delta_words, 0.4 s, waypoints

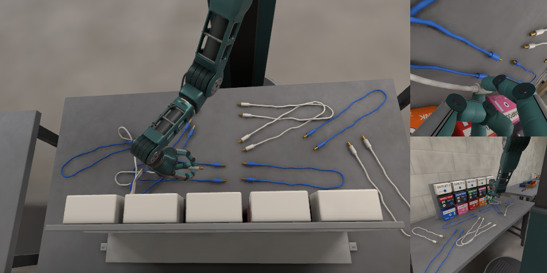R -158 960 221, 61 79 -1, 79 -61 -2, 21, tips 0 29 107, 12 7 152, -12 7 152. Base. Camera 1799, -11 94 32, 99 11 0

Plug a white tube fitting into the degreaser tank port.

R left 6 up 32 away 4 tipnear 3 cw 23 tipleft 6 close 3t500500500i479488486m521488485 B500500500
